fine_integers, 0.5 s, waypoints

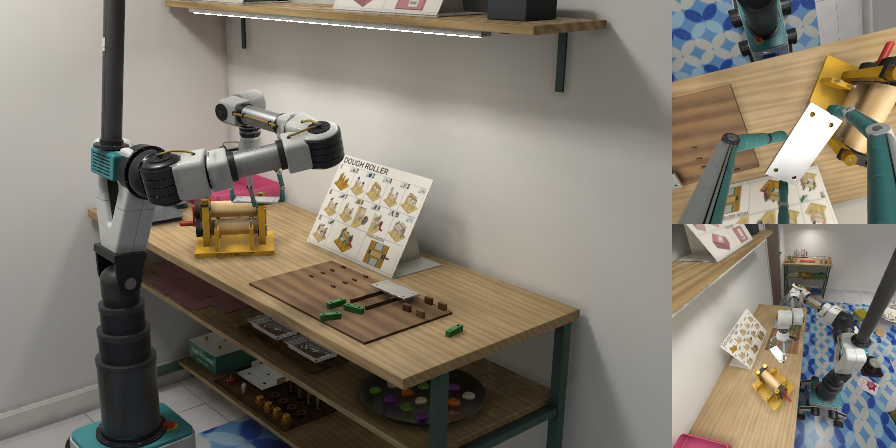R 422 -26 990, 7 5 -100, 69 72 8, 96, tips 0 -1 197, 70 39 200, -72 40 200. Base. Camera -878 -2045 1663, 59 75 -29, 78 -62 -1
42203,-2594,99022,11602,28736,1166,9632,0,-138,19741,6979,3939,19993,-7154,4040,19980,0,0,0

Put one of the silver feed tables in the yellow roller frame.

40703,7200,95666,9008,29754,1397,8173,0,24,19674,6347,3726,20126,-6511,3816,20132,-4,-17,-1
